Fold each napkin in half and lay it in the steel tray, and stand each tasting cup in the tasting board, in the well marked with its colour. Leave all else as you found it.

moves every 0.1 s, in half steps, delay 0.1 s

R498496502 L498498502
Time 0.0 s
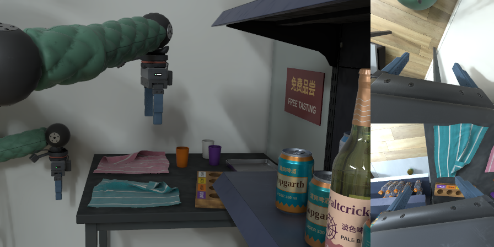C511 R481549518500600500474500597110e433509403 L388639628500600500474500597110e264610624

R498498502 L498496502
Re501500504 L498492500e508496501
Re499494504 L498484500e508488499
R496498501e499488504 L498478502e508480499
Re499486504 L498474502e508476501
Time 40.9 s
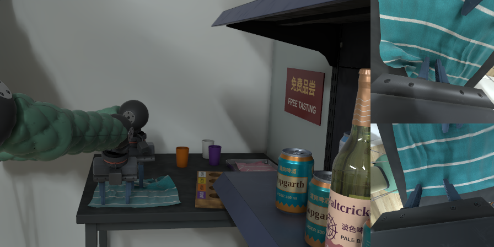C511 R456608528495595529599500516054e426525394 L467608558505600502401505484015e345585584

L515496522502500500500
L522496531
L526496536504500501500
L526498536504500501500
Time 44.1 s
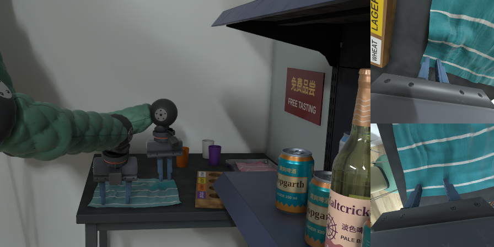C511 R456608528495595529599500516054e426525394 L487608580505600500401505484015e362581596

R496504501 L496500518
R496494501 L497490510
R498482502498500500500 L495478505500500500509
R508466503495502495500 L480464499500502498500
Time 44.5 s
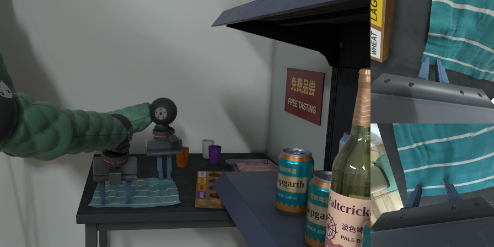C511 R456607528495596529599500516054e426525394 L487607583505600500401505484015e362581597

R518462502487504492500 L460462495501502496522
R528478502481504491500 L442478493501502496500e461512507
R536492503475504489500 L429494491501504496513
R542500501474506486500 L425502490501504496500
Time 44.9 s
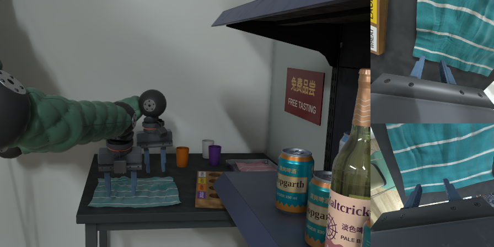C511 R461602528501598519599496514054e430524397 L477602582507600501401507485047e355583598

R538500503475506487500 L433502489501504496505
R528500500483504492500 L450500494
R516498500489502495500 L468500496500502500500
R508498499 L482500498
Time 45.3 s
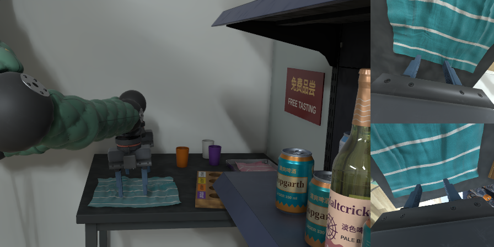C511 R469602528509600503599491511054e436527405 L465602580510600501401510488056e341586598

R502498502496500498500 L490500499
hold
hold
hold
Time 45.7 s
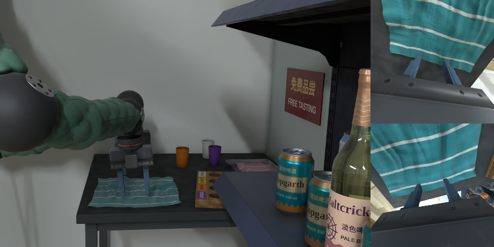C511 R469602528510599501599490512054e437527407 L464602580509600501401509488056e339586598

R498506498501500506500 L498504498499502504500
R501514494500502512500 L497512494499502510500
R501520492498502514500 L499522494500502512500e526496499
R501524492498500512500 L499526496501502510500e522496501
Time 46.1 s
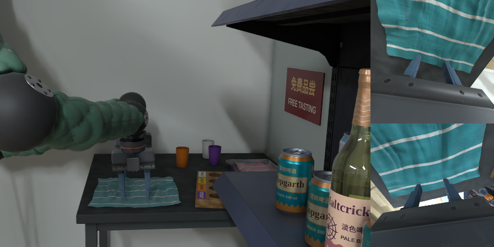C511 R470605527504600501599496511054e437527407 L463605579505600500401505489056e341586598

R499522496 L498524500499500506500e514498500
R498518500500500502490 L498516500498500502489
R496508501 L496508501500498500500
R496508501500498500490 L496508501500498500490
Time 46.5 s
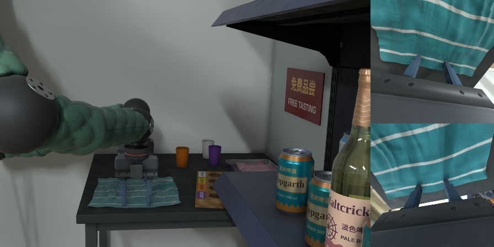C511 R470608526500600500599500511054e437528408 L464608578500600500401500490055e343586598

R498508502500498500490 L500508502500498500490
R500508500500498500490 L500508500500498500490
R500508500500498500490 L500508502498498498490
R498508500500498500490 L500508502498496498490
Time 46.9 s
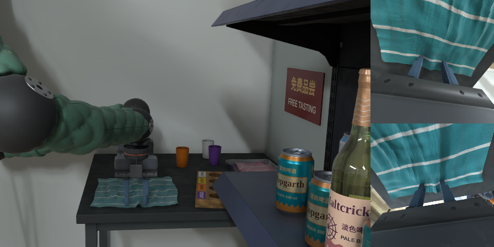C511 R470608526500600500599500512036e437528408 L463608578500600501401500488038e343586597

R498508500500498500490 L500508502500496500490
R498508500500498500490 L500508502500498500490
R498508500500498500490 L498508502500498498490
R496508499500498500490 L498506502500498498490
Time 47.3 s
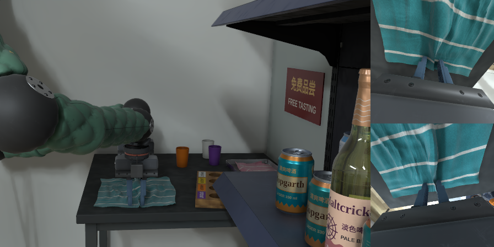C511 R470608526500600500599500514020e437528408 L464608578500600500401500486022e343586596

R496506499500498500490 L498506502500498500490
R496506499500498500493 L498506502498500500490
R496506499500500500494 L498506502498500498494
R494504499 L498504502500500498495
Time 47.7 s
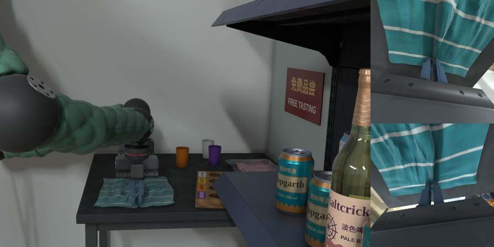C511 R471608526500600500599500515006e438528408 L464608578500600500401500485005e343586596

R494498499500500498500 L498498502501500496500
R496490499503500494500 L498488502501500492500
R498476500504500488500 L500476502502500488500
R500466502502500484495 L500468502502500484500
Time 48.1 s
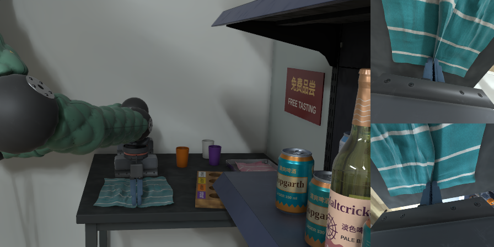C511 R471607526503600501599496515003e437527407 L464607578504600501401504485003e341586596

R500476502 L498476502
R498492502501500496500 L498490502501500496500
hold
R500498500
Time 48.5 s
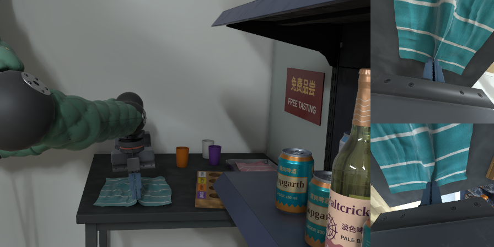C511 R471604526510599502598490515002e437526405 L464603578510599502402510485003e339586597

hold
hold
hold
hold
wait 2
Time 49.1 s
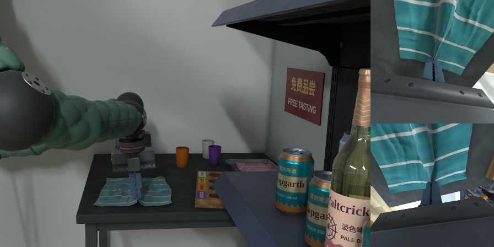C511 R471604526510599502598490515002e436526405 L464604578510599502402510485003e339586597

hold
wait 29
R500488502500500498500 L500488502500500498500
R502474502501500496500 L502474502502500496500
R506450503503500490500 L503450504503500490500e517496510
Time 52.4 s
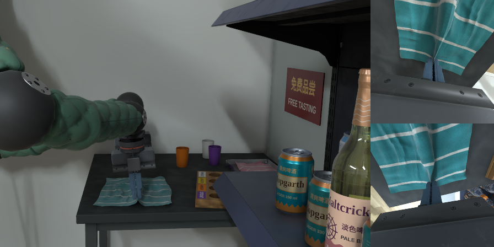C511 R471603526510599502598490515002e437526405 L464603578511599502402511485003e339586597

R509430505506502487500 L507430507504500486500e520496515
R517412508506502485500 L515414512506502485500e530494514
R525408513506500483500 L522408515506502483500e541492513
R548412520507500481500 L543412524507500481500e554488519
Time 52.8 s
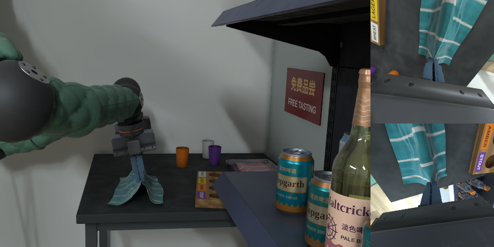C511 R474589527519598506597481513002e438521402 L467589580519598505403520486003e342586599

R567430531506500483500 L564430532506500483500e566484521
R584456539504500484500 L583456541506500485500e574480522
R595478543504500486500 L593478544506500487500e572478523
R599490547504500488500 L595490546504500488500e570478523
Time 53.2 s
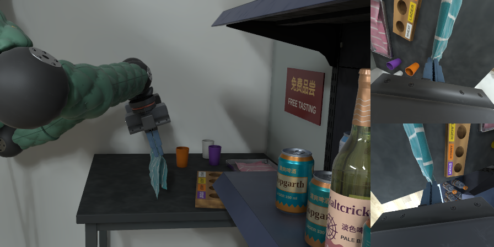C511 R488575533531595510594468512002e443517406 L480574586532594510406533488003e354583604

R597494547504500488500 L595496546503498490500e568476521
R597498547504500488500 L595498546503498490500e568472519
R597498545504498488500 L595496546502500488500e566470519
R595500544504498488500 L595498546502500488500e566470519
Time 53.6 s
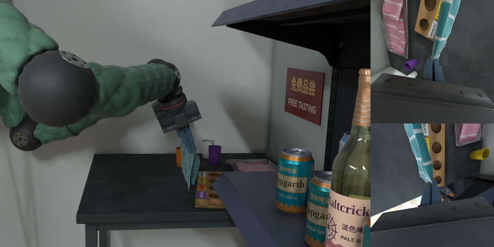C511 R510574543538592513591460512002e450518417 L502574596538591513409540488003e368578608

R597500547504500488500 L597498549504500488500e570466519
R597500547501500490500 L597498547503500490500e570462517
R597498547501500490500 L595500546503500490500e571460515
R599498547504500488500 L597498547504498488500e571458515
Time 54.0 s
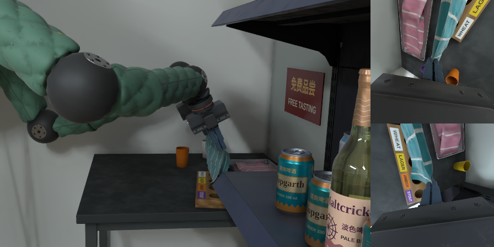C511 R532575553545588515588454511002e457519429 L524574606545588514412547489003e382571613

R597498545504500488500 L595498546502498488500e571454513
R597496545504500488500 L595498546502500488500e571450511
R597498547504498488500 L595498546504500488500e573444511
R599498547504498488500 L597498547504500488500e577438510
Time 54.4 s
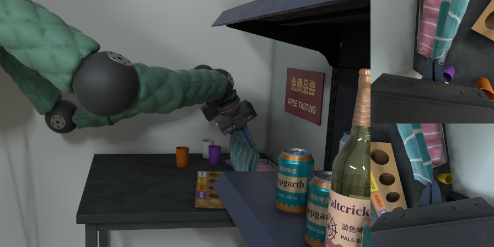C511 R554575563551584516584447510002e463518444 L546574616552584516416553489003e395562616

R599498547502500488500 L597498547501500490500e580432508
R595498544502500488500 L593498546501500490500e582426506
R593496544503500490500 L591496544504500488500e582420505
R582496539503500490500 L580496538503500490500e576420502
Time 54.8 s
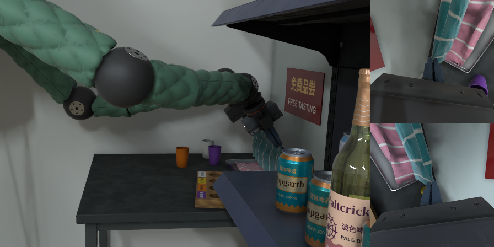C511 R577575573557580518580441510002e469516462 L568575626557580518420559490003e410550618

R565496530501500490500 L564496532501500492500
R544498522 L542496521501500494500
R526494513501500496500 L523496513
R507496505 L507498505
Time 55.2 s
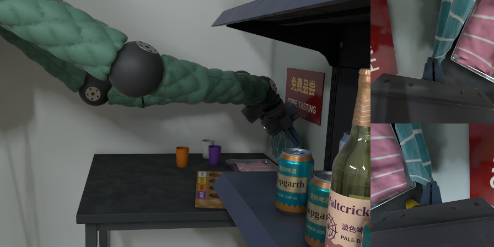C511 R592575580561577519577437509002e471513478 L584574633562576519424564491003e421538619

L500498502500500498500
hold
hold
hold
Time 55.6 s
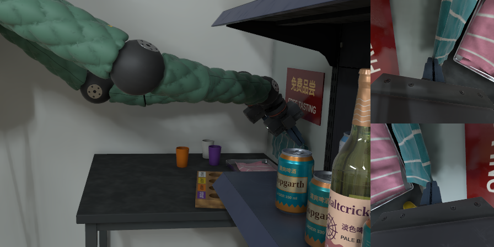C511 R594575581562576520576436509002e472512479 L585575633562576519424565491003e422537619

hold
hold
hold
hold
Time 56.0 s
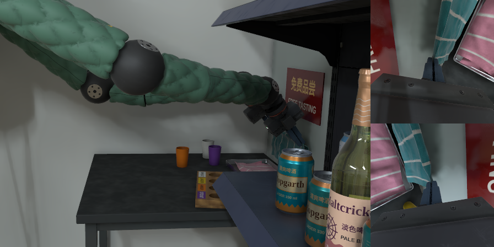C511 R594575581562576520576436509002e472512479 L585575634562576519424565491003e422537619

hold
hold
hold
hold
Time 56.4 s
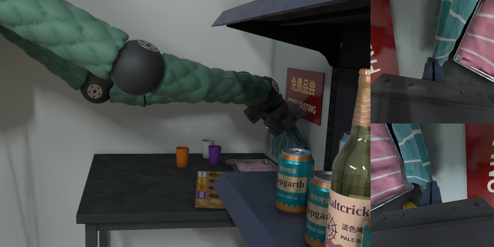C511 R594575581562576520576436509002e472512479 L585575633562576519424565491003e422537619

R496506501 L496506501
R492516501 L492516499
R480530497 L480530497
R467538494 L466538496
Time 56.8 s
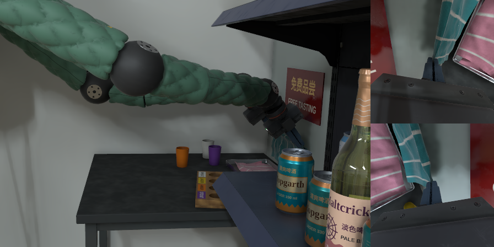C511 R593577581562576520576436509002e471513480 L585577633562576519424565491003e422537618

R447530491 L446530493500498502500
R435514492 L435516492499498504500
R429516489 L429518491499500510500e473526507
R433522489 L435524490498500518500e489510505
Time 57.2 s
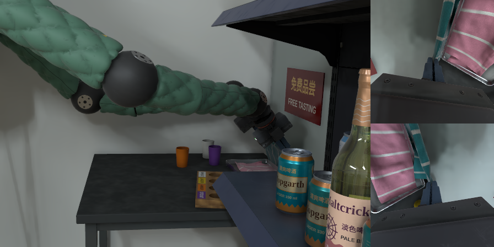C511 R583584579562576520576436509002e468519472 L574584632561577520423563491003e413548618

R439534492 L442530493495498526500e504496499
R448538493 L448538493494498528500
R454542494 L456540494495498526500
R461542493 L460544495497498524500
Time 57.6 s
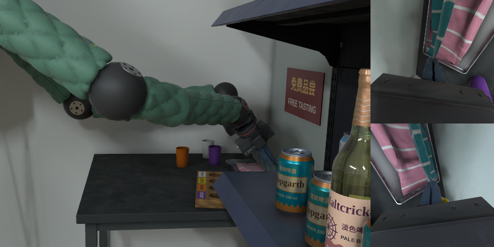C511 R572590577562576520576436509002e464525464 L563589630550585518415552489003e408552619

R464540495 L464540495497500522500
R468538496 L466538496495500520500
R472532496 L474530497496498516500
R482518500 L482520498499498510500
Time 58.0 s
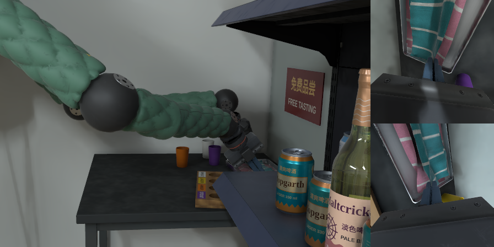C511 R563601576562576520576436509002e460530462 L554600628533593515407535487003e408552618

R490508501 L490506501499500504500
hold
L498496502
hold
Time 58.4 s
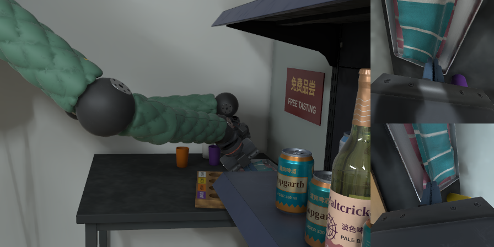C511 R561604575562576520576436509002e459532461 L552604628528595515406530486003e409552617

R498496500500500500513 L498496502500500500512
hold
R498496502
hold
R496494501 L496496499
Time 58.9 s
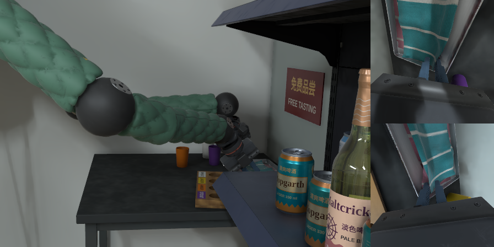C511 R561604575562576520576436509015e459531461 L552603628528595515406530486015e409551617

R492490499 L488490498
R486484498 L478484497
R480478499 L467478494
R476474497 L459476489
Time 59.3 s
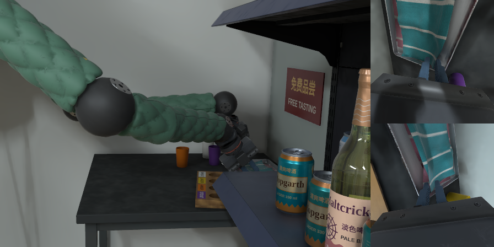C511 R560603575562576520576436509015e459531460 L550602628528595515406530486015e407553617

R472470496 L464464485e489506505
R470468496 L468450486500500500503e495502505
R471468504 L463434491e493504505
R470468512502500502505 L448430497498500502509e485512508
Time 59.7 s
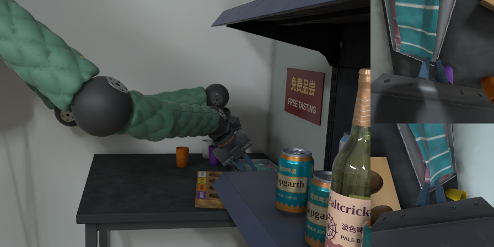C511 R554597574562576520576436509015e458530455 L543594624529595515406531486015e400558618

R472466531503502508500 L427442507496500501500e464524514
R473468551502502512507 L408462510496500499506e444534515
R473472569504504515500 L396484513496500499500e429540515
R474480577504504517506 L391496514496502499506
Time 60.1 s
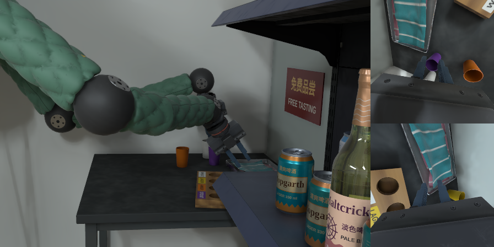C511 R548591581558579521580440507026e459529458 L527582625529595513406530485030e389565621

R475484582504504519500 L388500512496502501500
R476486580504504519506 L392500512494500501507
R473490581504504519500 L390500512e418532512
R473492581506506519506 L388500512496500499506e413528515
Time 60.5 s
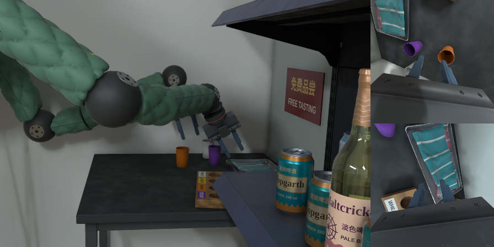C511 R543587598547585521587451503038e462529472 L504582627529595509406530485043e370575623

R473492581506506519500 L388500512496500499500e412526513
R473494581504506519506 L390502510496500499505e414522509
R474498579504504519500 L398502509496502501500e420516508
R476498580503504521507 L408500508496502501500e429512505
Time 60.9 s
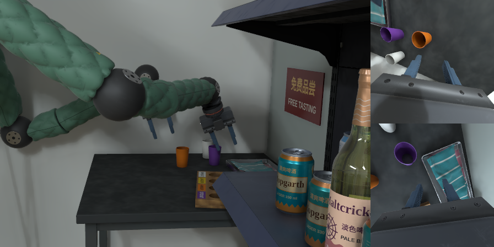C511 R538587616536591522593464497050e462528490 L481582630530595507406531484054e348581626

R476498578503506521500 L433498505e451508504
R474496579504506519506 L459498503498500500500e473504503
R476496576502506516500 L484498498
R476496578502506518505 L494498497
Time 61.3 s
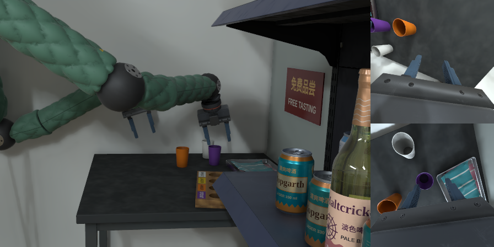C511 R533587634522595524597479493063e460526509 L466582632530595504406531485054e335584627

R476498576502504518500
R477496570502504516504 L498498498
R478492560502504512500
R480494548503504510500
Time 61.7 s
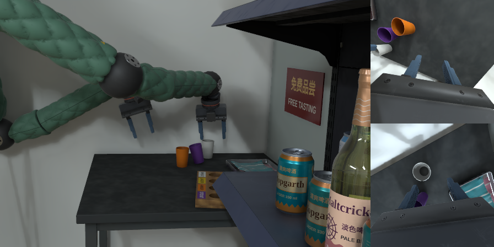C511 R528587651510597524599493489072e456520530 L465582632530595504406530484054e334584627

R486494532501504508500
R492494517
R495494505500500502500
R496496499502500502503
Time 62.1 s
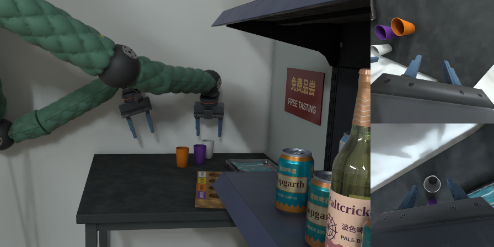C511 R525587660504597524599499487072e453515541 L465582632530595504406530484054e334584626

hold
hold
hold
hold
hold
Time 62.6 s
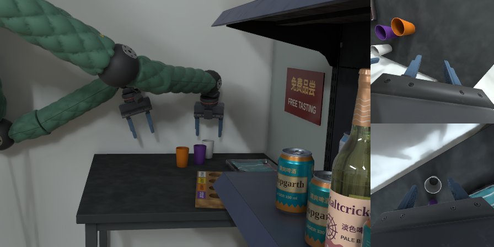C511 R525587660503597525599500487075e453515541 L465582632530595504406530484054e334584626

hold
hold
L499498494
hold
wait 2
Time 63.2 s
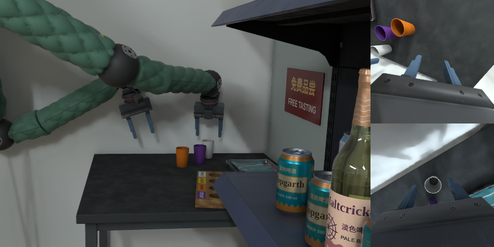C511 R525587660503597525599500487075e453515541 L465583631530595504406530484054e334584626

R498506498500500500497
R497516496
R497530496
R497540496498500500494
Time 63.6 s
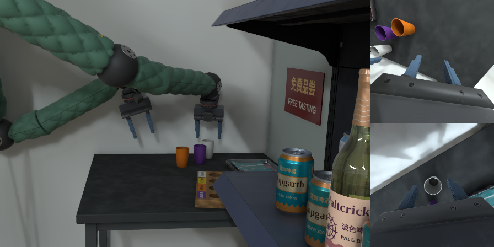C511 R525590660503597525599500487072e452515543 L465583631530595504406530484054e334584626

R495532495
R495520495
hold
R497498494
